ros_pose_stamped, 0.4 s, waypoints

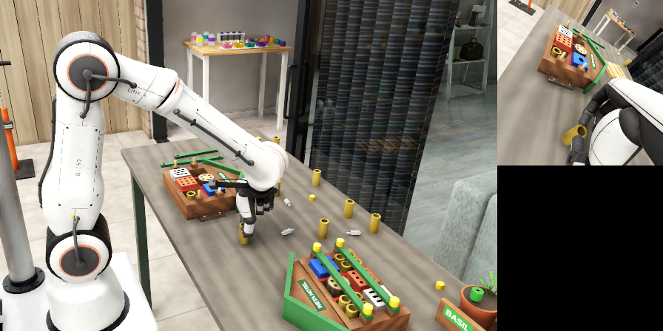R 481 91 43, 0 0 -100, 36 93 0, 7, tips 24 45 154, 25 85 156, 9 62 95, -14 58 84, -30 57 77. Base. Camera 16 -785 720, 42 79 -44, 89 -45 4
pose: {position: {x: 0.4813, y: 0.0908, z: 0.0427}, orientation: {x: 0.182, y: 0.983, z: -0.002, w: 0.001}}
gripper: {position: 0.0075}
thumb: {thumb_x: 0.0244, thumb_y: 0.0445, thumb_z: 0.1536}
index: {index_x: 0.0253, index_y: 0.0849, index_z: 0.1561}
middle: {middle_x: 0.0093, middle_y: 0.0617, middle_z: 0.0946}
ring: {ring_x: -0.0139, ring_y: 0.0577, ring_z: 0.0845}
little: {little_x: -0.0301, little_y: 0.0574, little_z: 0.0765}
base: {forward: 0.0000, left: 0.0000, turn_left: 0.000}

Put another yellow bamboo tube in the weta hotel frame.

pose: {position: {x: 0.5245, y: 0.1288, z: 0.0782}, orientation: {x: 0.165, y: 0.986, z: -0.002, w: 0.001}}
gripper: {position: 0.0000}
thumb: {thumb_x: 0.0254, thumb_y: 0.0519, thumb_z: 0.1509}
index: {index_x: 0.0265, index_y: 0.0779, index_z: 0.1526}
middle: {middle_x: 0.0093, middle_y: 0.0627, middle_z: 0.0898}
ring: {ring_x: -0.0143, ring_y: 0.0585, ring_z: 0.0816}
little: {little_x: -0.0303, little_y: 0.0586, little_z: 0.0730}
